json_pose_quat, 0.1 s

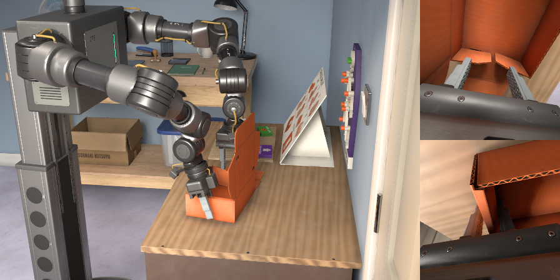R 513 -159 27, 29 0 -96, 2 100 0, 25. L 530 65 76, 1 0 -100, -100 5 -1, 66. Base. Camera 902 -1486 785, -26 90 -36, 96 27 -2
{"right": {"position": [0.513, -0.159, 0.027], "rotation": [0.148, 0.008, 0.989, 0.000], "gripper": 0.025}, "left": {"position": [0.530, 0.065, 0.076], "rotation": [0.002, -0.690, 0.724, -0.004], "gripper": 0.066}, "base": [0.000, 0.000, 0.000]}

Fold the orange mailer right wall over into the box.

{"right": {"position": [0.515, -0.161, 0.028], "rotation": [0.145, 0.008, 0.989, -0.002], "gripper": 0.019}, "left": {"position": [0.531, 0.067, 0.064], "rotation": [-0.001, -0.691, 0.723, 0.002], "gripper": 0.067}}
